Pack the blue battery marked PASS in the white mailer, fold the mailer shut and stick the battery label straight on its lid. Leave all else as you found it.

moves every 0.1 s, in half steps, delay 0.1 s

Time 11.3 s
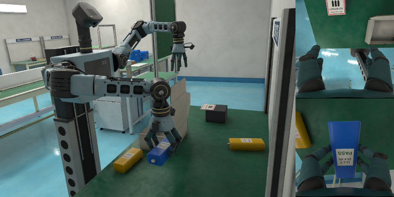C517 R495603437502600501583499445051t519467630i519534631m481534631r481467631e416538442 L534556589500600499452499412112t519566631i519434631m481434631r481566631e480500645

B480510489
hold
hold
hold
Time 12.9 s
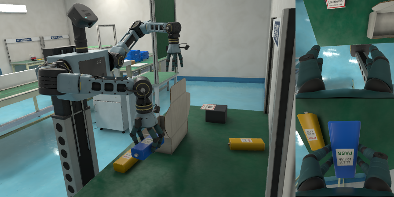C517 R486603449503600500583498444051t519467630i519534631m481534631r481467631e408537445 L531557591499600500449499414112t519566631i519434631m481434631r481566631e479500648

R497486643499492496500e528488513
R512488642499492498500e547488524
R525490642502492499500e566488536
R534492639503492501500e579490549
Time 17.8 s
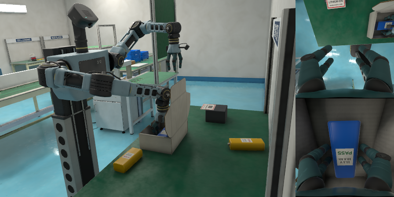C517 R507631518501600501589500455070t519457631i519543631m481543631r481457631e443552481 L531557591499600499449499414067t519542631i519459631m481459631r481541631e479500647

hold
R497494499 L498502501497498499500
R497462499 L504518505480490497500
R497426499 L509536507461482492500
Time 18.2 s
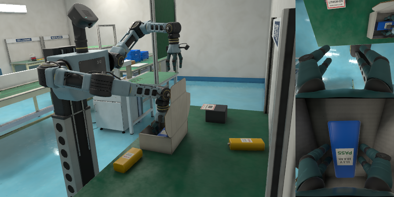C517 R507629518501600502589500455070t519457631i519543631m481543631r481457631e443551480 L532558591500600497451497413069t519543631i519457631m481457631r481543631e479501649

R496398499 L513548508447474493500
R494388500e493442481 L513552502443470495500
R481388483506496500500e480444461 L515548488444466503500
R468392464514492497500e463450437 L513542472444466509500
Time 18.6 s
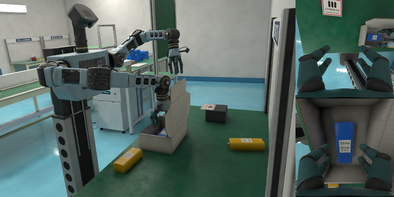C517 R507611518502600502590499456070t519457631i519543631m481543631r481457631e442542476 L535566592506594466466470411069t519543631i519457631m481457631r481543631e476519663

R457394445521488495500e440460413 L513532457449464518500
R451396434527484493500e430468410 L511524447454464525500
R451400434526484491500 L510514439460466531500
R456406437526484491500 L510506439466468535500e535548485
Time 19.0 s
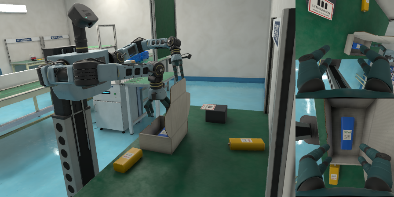C517 R500594508506599516593501463070t519457631i519543631m481543631r481457631e430536461 L537571583504581442490442419069t519543631i519457631m481457631r481543631e478530666

R463406437528482488500 L510496433472468542500e537482468
R467402431530480483500 L508486421479468548500e541426447
R475398424532480478500 L505476401485470554500
R486396418535478473500 L502468387491472558500
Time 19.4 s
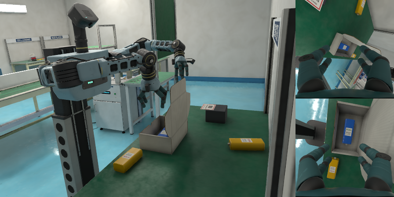C517 R495577498512594533596497473070t519457631i519543631m481543631r481457631e417534450 L540569571495572431522433429069t519543631i519457631m481457631r481543631e485523659

R509402416537478468500 L502462380498474560500
R533410418539478459500 L504456380502476561500
R561428426538480453500 L502452380509478561500
R585448434535482449500e526524514 L498448380512480559500
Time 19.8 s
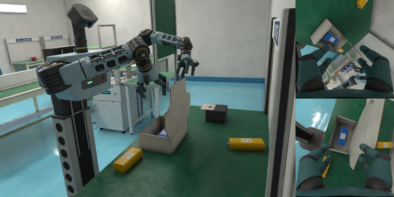C517 R499561484525580554597481483070t519457631i519543631m481543631r481457631e412537447 L541563551480569430554448434069t519543631i519457631m481457631r481543631e494512639

R578470451527488457500 L495456402512486547500
R550486474 L494474441506492528500
R520496491 L494488477
L493494498499500503500
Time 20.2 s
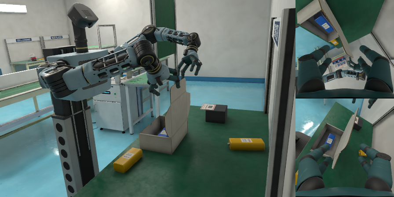C517 R510557478536567565593465485070t519457631i519543631m481543631r481457631e416540449 L541557538470567432567465435069t519543631i519457631m481457631r481543631e498509625

L495496504
hold
hold
hold
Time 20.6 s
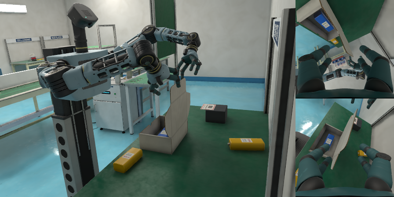C517 R510557478536567565592465485070t519457631i519543631m481543631r481457631e416540449 L540557538470567432567465435069t519543631i519457631m481457631r481543631e499509625

hold
R497498503 L494498502
hold
hold
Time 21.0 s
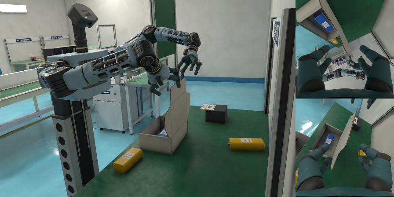C517 R510557479536567565592465485070t519457631i519543631m481543631r481457631e416540449 L540557538470567432567464435069t519543631i519457631m481457631r481543631e498509625

L496498501
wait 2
L494500506
L479508537504496492500
L460518573507494485500
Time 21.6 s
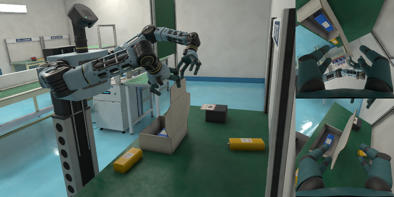C517 R510557478536567565592465485070t519457631i519543631m481543631r481457631e416540449 L539558540471568432567464435069t519543631i519457631m481457631r481543631e498509627

L447526602508490480500
L443532614506490481500
R497498503 L448536616504490482500
L453542614501488485500
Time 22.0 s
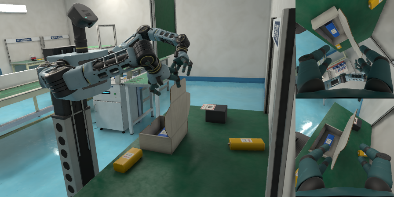C517 R510557479536567565592464485070t519457631i519543631m481543631r481457631e416540449 L531563558483572433567458438069t519543631i519457631m481457631r481543631e487509648

L459546612495488487500e423566612
L464550608488488491500e416554593
L471556606480488497500e416534570
L482562606471486502500
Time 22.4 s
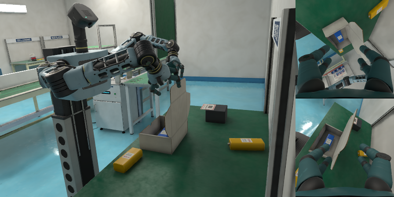C517 R510557479536567565592465485070t519457631i519543631m481543631r481457631e416540449 L526571576493568427569450447069t519543631i519457631m481457631r481543631e472518665

L505568594458486513500
L530568574448488521500
L555558529445494530500
L572538483448500533500
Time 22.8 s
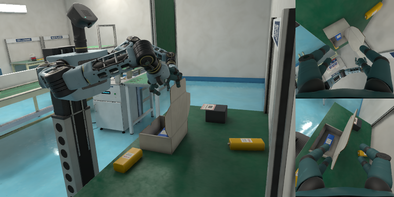C517 R510557479536567565592464485070t519457631i519543631m481543631r481457631e416540449 L529581589493545411577446467069t519543631i519457631m481457631r481543631e470528670

L571510437464506530500
L561484408480510522500
L542460392500512511500
L528446388512512504500
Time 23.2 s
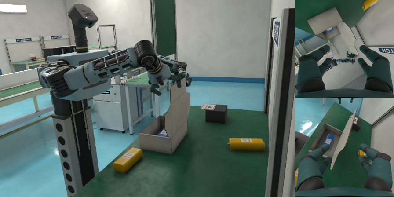C517 R511557479536567565592465485070t519457631i519543631m481543631r481457631e416540449 L540581576482528406583452470069t519543631i519457631m481457631r481543631e484548663

L518434388522512496500
L509430389530514494500
L501426389536514489500
L493424390540516486500
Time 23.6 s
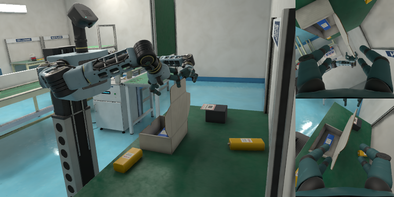C517 R510557479536567565592465485070t519457631i519543631m481543631r481457631e416540449 L542570557474543413578457455069t519543631i519457631m481457631r481543631e495555650

L487420392543518485500
L481420398545520484500
L482440426534514488500
L488466460518508491500
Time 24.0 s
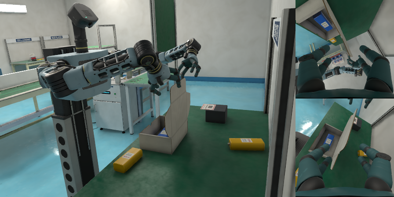C517 R510557479536567565592465485070t519457631i519543631m481543631r481457631e416540449 L540558540469565430569464437069t519543631i519457631m481457631r481543631e506549630

hold
hold
hold
hold
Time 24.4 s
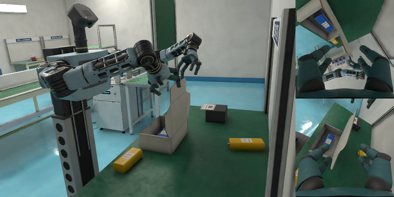C517 R510557479536567565592465485070t519457631i519543631m481543631r481457631e416540449 L540557539470567432567464435069t519543631i519457631m481457631r481543631e507548628

hold
hold
L497498499
hold
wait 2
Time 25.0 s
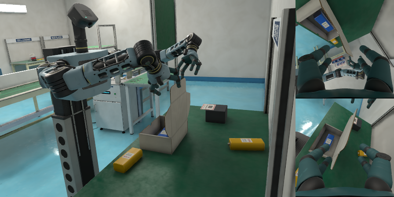C517 R510557479536567565592465485070t519457631i519543631m481543631r481457631e416540449 L540557538470567432567464435069t519543631i519457631m481457631r481543631e507548628

R515538537499496490500 L478538463494504494500e497516499
R532576572496490478500 L460576429486508484500e498536494
R540600590492476454500 L450602414468522465500e494554500
R532596580485464429500 L454596425453534445500e485568512
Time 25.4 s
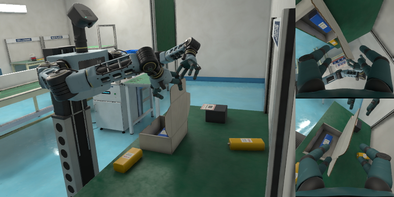C517 R515567488540564566588454491070t519457631i519543631m481543631r481457631e417546450 L536567529472564429561455435069t519543631i519457631m481457631r481543631e506552627

R508564548479456410500 L466564463441546428500e477564531
R483530517474452401500 L475530500438550420500
R469506502470452415500 L478506523449550427500
R463502504468454435500 L474502524465546438500
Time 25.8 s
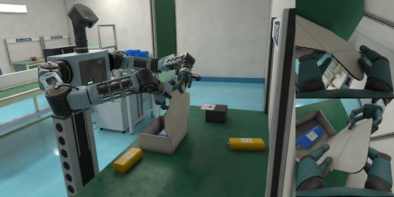C517 R515574494551549571552417520071t519457631i519544631m481543631r481456631e411558448 L531574526474550417516417446070t519543631i519456631m481457631r481544631e502561634

R469514509466462446500 L472514518477538442500r500499500
R472528512464472447500e468522492 L473528514479528440500i500502500r500498500
R475542513466492440500i500498500r500502500 L472542512472508433500
R476554515467512435500i500497500 L473552507468490433500r500496500
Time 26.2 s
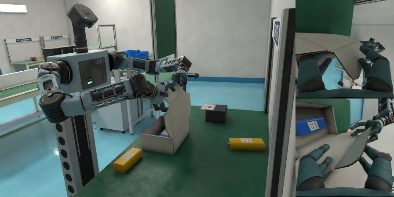C517 R510578496555546570519412543072t519457631i519545631m481543631r481458631e405562446 L527578528477546414477412458068t519543631i519458631m481457631r481546631e498564640

R480560509463526443500 L480558509475474437500
R486556503461534456500i500496501r500499501 L488556508488466443500r500495500
R491544499470538468500i500495501 L496546508493460456500i500498500r500495500
R496532501484540474500e468532507 L499534503489460470500r500495501
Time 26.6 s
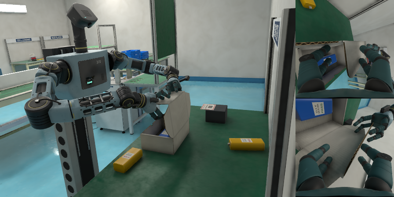C517 R508587496578540549504420560072t519457631i519545631m481543631r481459631e393565444 L525587530508540409455420460068t519543631i519459631m481457631r481545631e492563651

R499524503493538475500i500495500r500497500e470578530 L497526499486462477500r500494501e471538514
R501522497494540477500e470612553 L497522499484462480500
R497516480483544483500r500499499e470614564 L508514512494458477500
R487508458475546490500 L524506532506454475500r500495500e437598495
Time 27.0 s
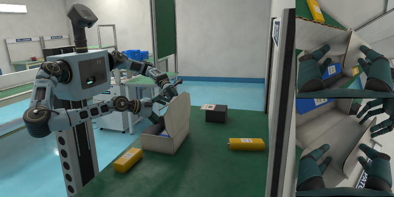C517 R509591496591531528507422563069t519457631i519542631m481543631r481457631e388579450 L525591530532531411454423456070t519543631i519457631m481457631r481543631e486572652

R472500433476528504500i500498500 L538500559517472483500e462526520
R461496418484504516500 L541496581523496498500e497430546
R455492408493484528500 L543494593527518512500e521356558
R458488411490470533500i500498500 L548488589534528513500e524352544
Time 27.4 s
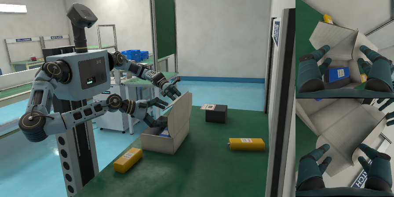C517 R503591484590539518516430570069t519457631i519542631m481543631r481457631e382575447 L531591541539539417453431445070t519543631i519457631m481457631r481542631e483566658

R464482415482462538500i500499500 L549482580541534509500
R471476425473456539500i500501500 L545474569546542503500r500501500
R477474434471450538500 L537472557547550500500r500503500
R498468446464428530500 L542468536545572490500
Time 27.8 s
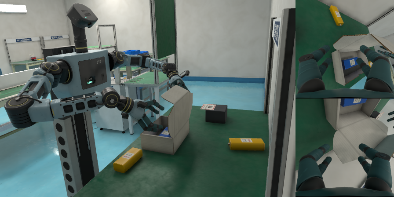C517 R498589470574561530513444582069t519457631i519542631m481543631r481457631e382560441 L539589553520561423443444440070t519543631i519457631m481457631r481540631e486554660

R526466459461408520500 L547468507540590482500r500503500
R561472498467414514500i500501500 L538478453530584483500
R588490539477438512500 L522494405524560489500r500501500
R576522566482474510500 L493524396519524493500
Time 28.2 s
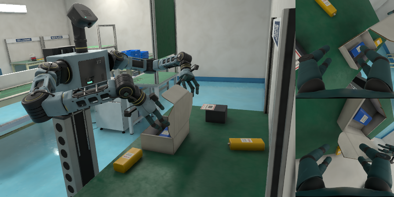C517 R505586467549575545478460589070t519457631i519542631m481543631r481457631e403558444 L546586549493574433416459464070t519543631i519457631m481457631r481543631e498564640

R546546575487502507500 L469546418514496493500
R505548562501518504500 L455548457503480501500
R480534545520526502500 L453536487491474516500
R471520533549542508500 L456522501477458544500
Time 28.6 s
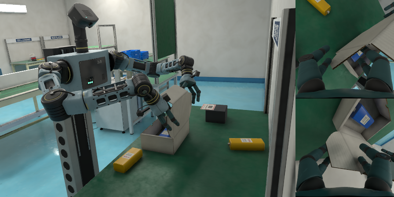C517 R510593478548577542484460590070t519457631i519543631m481543631r481457631e407561447 L540593539495577436418460458070t519543631i519457631m481457631r481543631e499567635

R475516530574558516500 L458518502471442568500
R480514535571560526500 L459514493478438571500m500501500
R487510541551552531500e487510498 L461512484493448560500
R496510548534542530500e504498501 L460510476503458545500m500503500
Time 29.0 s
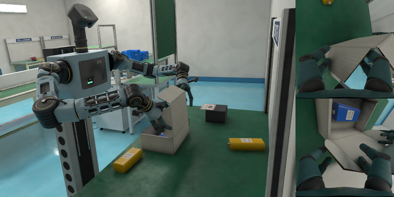C517 R507595483555566551517431570071t518456631i519543631m481543631r481457631e400566446 L534595538492566425455431444070t518543631i519457631m481455631r481543631e495570642

R501508551526536527500t500502501 L461510467506462536500
R505504549519530519500 L463504468505468526500
R503496537512522511500t501502501 L473496478501478515500m500503501
R494490496494496489500 L500488506494506489500
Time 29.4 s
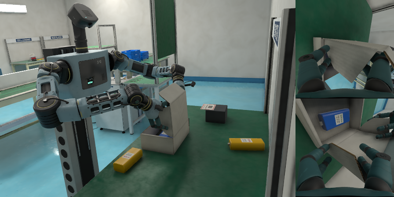C517 R508597491556567549539427556071t518456631i519543631m481543631r481457631e402565446 L529596533495567426479427435070t519543631i519457631m481455631r481543631e495571641

R486482454478466467500 L530484536487534464500m500504501
R481476428475454458500t500502500 L543478557482546455500
R479470429482458462500 L543470557480542462500
R482454436510474480500 L538452552477526495500m500503500
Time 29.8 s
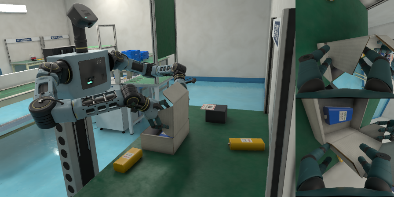C517 R505593482558561553512429569069t519458632i519543631m481543631r481457631e397566445 L534593540492562422452429449070t519543631i519457631m481458632r481543631e493569645

R484442444539490503500t500500499 L535440545478510533500m500500499
R507454455563514539500 L541456520494486572500m500499499
R535482466571534570500e576480518 L546484492516466598500m500498500
R545506482563540584500t500499500e587478524 L540508475530460602500m500498500
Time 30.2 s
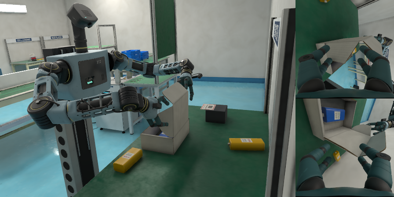C517 R506585474552552568526415546069t519458631i519543631m481543631r481457631e402565446 L541585545477552418479415452070t519543631i519457631m481458631r481543631e496569640

R536516494551536578500e572480523 L527516474531464589500
R517512500531524553500 L509512484522476556500
L498504494512486528500
hold
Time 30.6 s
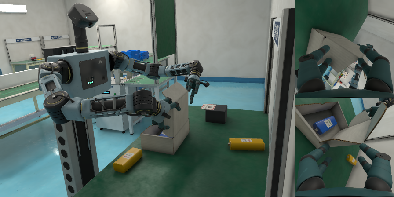C517 R511588473544553573561423519070t519457631i519543631m481543631r481457631e411562449 L545588541469552421522423440070t519543631i519457631m481457631r481543631e500568631

R496500501
hold
hold
hold
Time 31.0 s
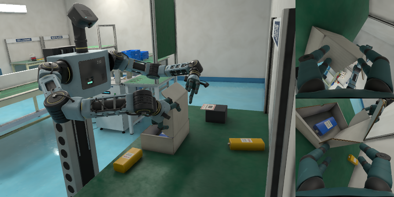C517 R511588473544553572561423519070t519457631i519543631m481543631r481457631e411562449 L544588541469553421523423440070t519543631i519457631m481457631r481543631e500568631

hold
hold
L499498503
hold
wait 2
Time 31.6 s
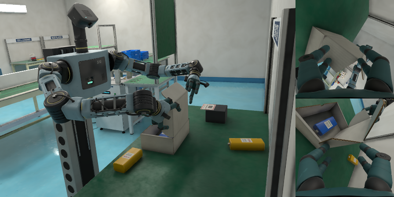C517 R511588473544553572561423519070t519457631i519543631m481543631r481457631e411562449 L545588542469553421523423440070t519543631i519457631m481457631r481543631e500568631

R484518514505514520500 L477518502514488514500
R472536529509524537500 L456536501525476527500
R463546545509524537500 L438546499525476529500
R466540554506516523500 L434538494515484518500
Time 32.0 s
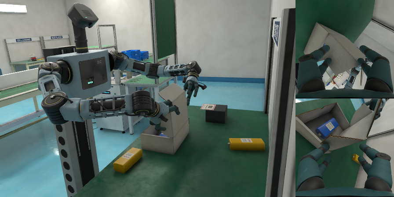C517 R507593477543557570574433510070t519457631i519543631m481543631r481457631e407563448 L539593542471557423537433436070t519543631i519457631m481457631r481543631e499569635

R481526553503510509500 L445524483507490508500
R495510551502508499500 L457510473500494500500
R497498546503500473500 L463500475478500486500
R487496541502488444500 L458496483455512467500
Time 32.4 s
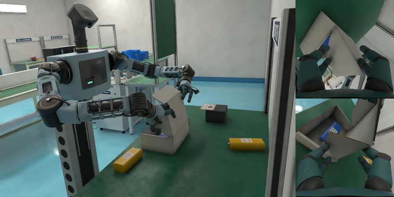C517 R506596485546556569574433505071t519456631i519544631m481543631r481457631e403566447 L532596538473557422541434437070t519543631i519457631m481456631r481544631e496570639

R465506538489470421500e440550504 L446506504442530444500
R444520535473458416500e438544505 L438520522449544427500m500502500
R441532525465464442500 L443530531474536439500m500503500r500498500
R448534516471480485500t499502500i500499500 L456534531504520469500
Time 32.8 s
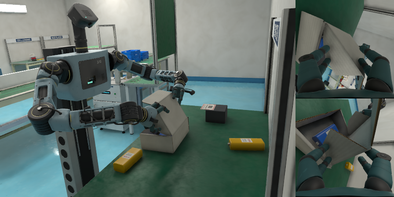C517 R499598491553543573537411525073t519456631i519544631m481543631r481457631e393573447 L523598540474543413503411455070t519543631i519457631m481455631r481545631e489574647

R459524504496496544500i500498500 L472524529538504523500m500504500r500497500
R466508499520506593500 L480508528563494571500
R469480509533514624500i500497500 L473480520580486599500m500502500r500496500
R469452528535520636500t501500500e587450505 L458452508587480609500m500499500
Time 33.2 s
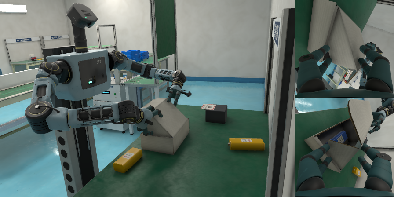C517 R492601492534556576569431521070t518457631i519544631m481543631r481457631e397569446 L518601545460556428525431432070t519543631i519457631m481458631r481544631e492571645

R467420539530528638500i500499500e580440506 L449420501593470607500
R469400545523540636500e567434504 L448400497595458600500
R487408547510562626500 L455408482595438583500r500499500
R509438550496580608500 L465436461588422562500r500501500
